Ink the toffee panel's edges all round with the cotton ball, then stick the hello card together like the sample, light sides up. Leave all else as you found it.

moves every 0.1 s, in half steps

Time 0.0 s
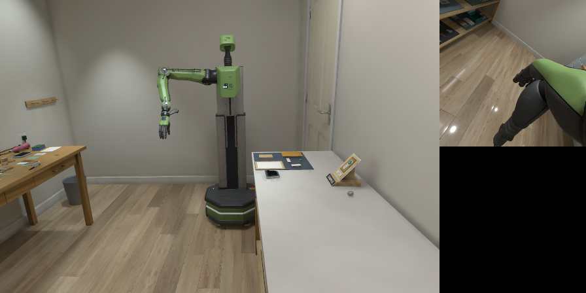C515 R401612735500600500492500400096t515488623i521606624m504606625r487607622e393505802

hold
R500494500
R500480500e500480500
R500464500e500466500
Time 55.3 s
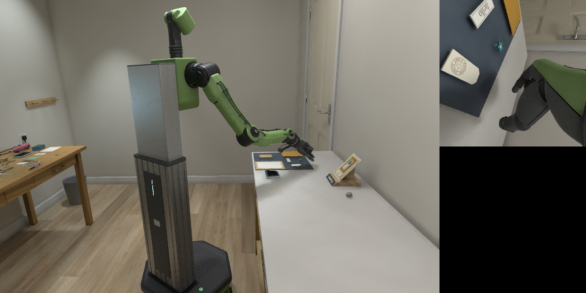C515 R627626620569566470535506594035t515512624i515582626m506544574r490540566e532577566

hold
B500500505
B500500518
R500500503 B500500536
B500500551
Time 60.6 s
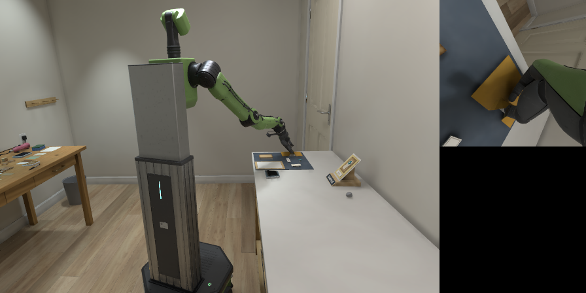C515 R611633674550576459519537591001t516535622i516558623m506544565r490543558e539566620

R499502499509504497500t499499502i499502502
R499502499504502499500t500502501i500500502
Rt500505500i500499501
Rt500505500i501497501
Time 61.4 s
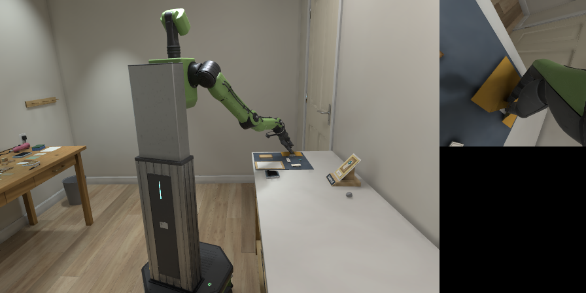C515 R611633674551577461522532592000t515539625i517554626m507544574r490540566e538568617

Rt501506497i501494497m500500498r500500498
R500502500t502510496i502491496m500500497r500500497
R501504499504502499500t501513495i501493496m500500497r500500497
R500504497509504497500m500500497r500500497
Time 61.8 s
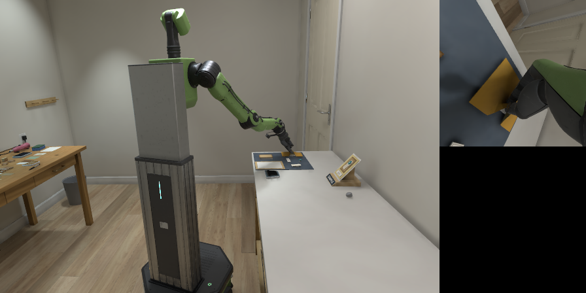C515 R611634674551577462523531592000t515539624i517550625m507544571r490540563e538568617

R500502497507504499500t502513496m500500497r500500497
R500502497504502499500t502511497m500500497r500500497
R501504499504502499500t502508497m500500497r500501497
R500504497504502499500m500500497r500501497
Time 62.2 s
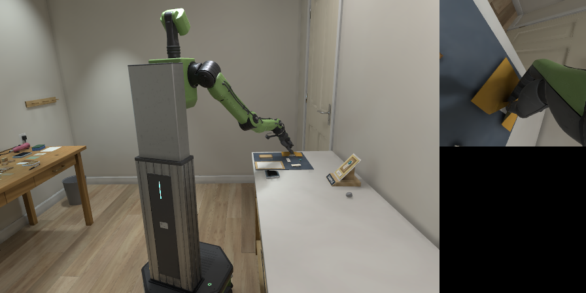C515 R611634674551578464525526593000t515541624i517553625m507544567r490541559e537569615

R500502497507504499500t502509497i502490497m500500497
R500500497511504497500m500500497r500501498
R500500497511504497500m500501498
R500500497509504497500i501491496m500501498r500501499
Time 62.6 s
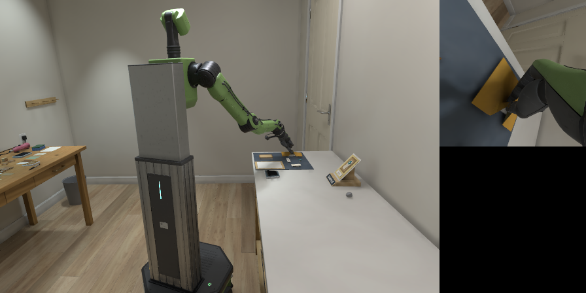C515 R611634674552580468528519594000t515541624i517552625m507544564r490542557e537571611

R500498497509502497500
R500492500509502497500
R501480501504502499500
R499466501500502500500
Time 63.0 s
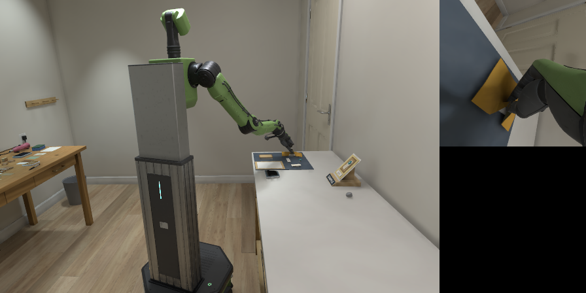C515 R611632674552580471530514594000t515541624i517553625m507545563r490543556e537572608

R494450497499502499500
R486438489496498496500
R473438473493490490500
R459444456492484486500
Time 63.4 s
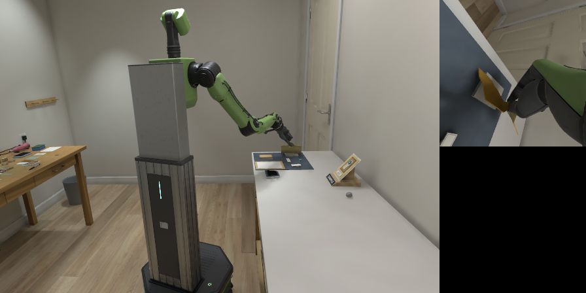C515 R608619671556577470529515594000t515541624i516553625m507545563r490543556e537574601

R445456442492484486500
R438468432494486489500
R433488426496488493500
R430502423496492499500
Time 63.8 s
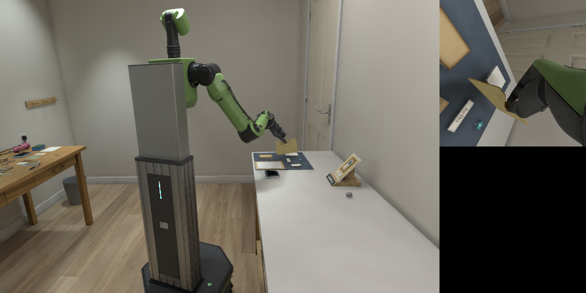C515 R596612657566570474520517597000t515541624i516553625m507545563r490543556e534577578

R431508422496494501500
R431510422496494504500
R430512423494496506500
R431512425494496508500
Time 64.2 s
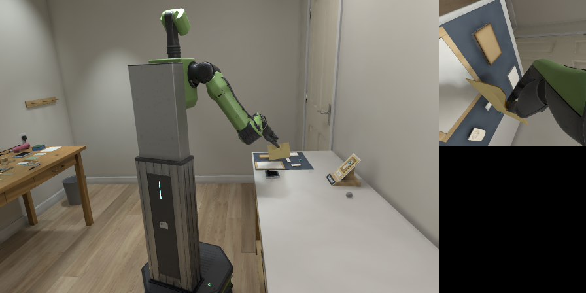C515 R582613642566571475515520597000t515541624i516553625m507545563r490543556e533572557

R435512429494496508500
R445510439494496508500
R459508456494498506500
R475504474496500504500
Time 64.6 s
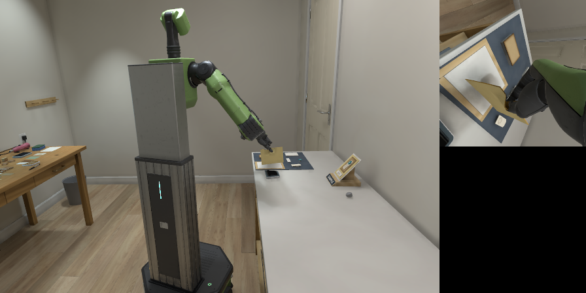C515 R569616626563573474511525596000t515541624i516553625m507545563r490543556e533563544

R489502489
R496502496499500501500
hold
hold
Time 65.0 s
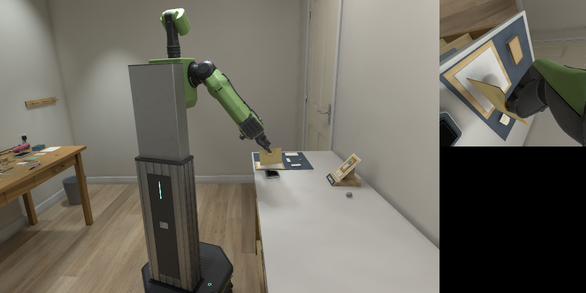C515 R568616625562574473511526596000t515541624i516553625m507545563r490543556e533562542

R500510503500504503500
R500520508501506504500
R503526523
R504528535500500503500
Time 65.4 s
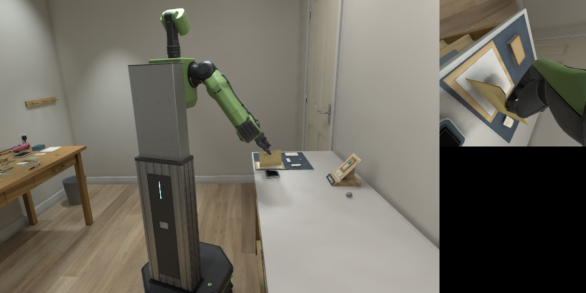C515 R568619626560575472513526596000t515541624i516553625m507545563r490543556e529567545

R504530541500500503500
R505534540500498503500
R505538537501498504500
R503538528501500504500
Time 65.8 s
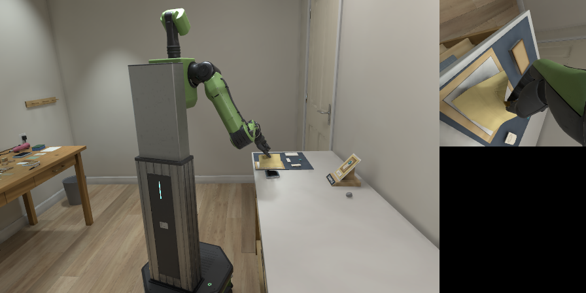C515 R569627635558576472511526596000t515541624i516553625m507545563r490543556e523577555

R501532518501500504500t504509497
R500526508
R500522506500500503500
R499520504
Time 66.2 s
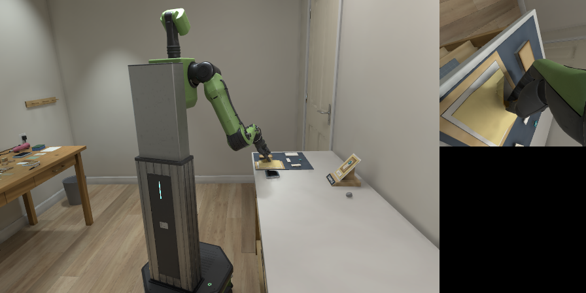C515 R569633638556578472511526596000t516541624i517553625m507545563r490543556e520580559

R500512503
hold
hold
R497500500501502501500
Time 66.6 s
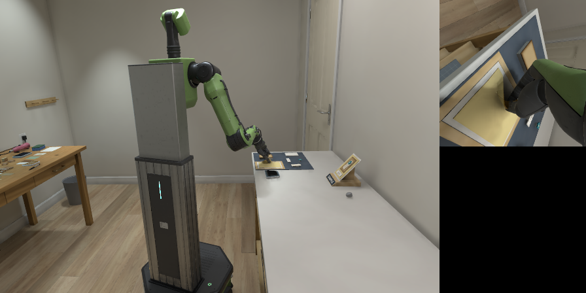C515 R569635638556578472511526596000t516541624i517553625m507545563r490543556e519580560

hold
R499500499504502501500
R499500499508502500500
R500500497514500500500
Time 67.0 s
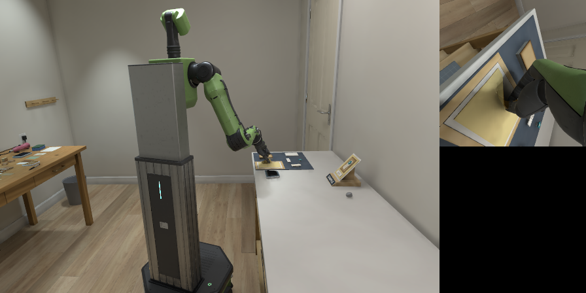C515 R569635638555579473512524596000t516541624i517553625m507545563r490543556e519580559

R500500494520500500500
R500500494524500502500
R500500494523500503500
R500500494523500506500
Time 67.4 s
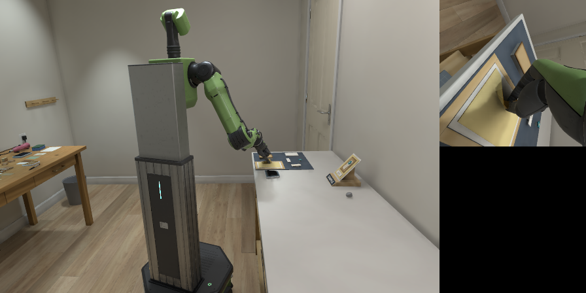C515 R569635638554583486512509599000t516541624i517553625m507545563r490543556e521576552

R500502494523500506500
R501502493521500507500
R501502493521500507500
R501502496518500507500
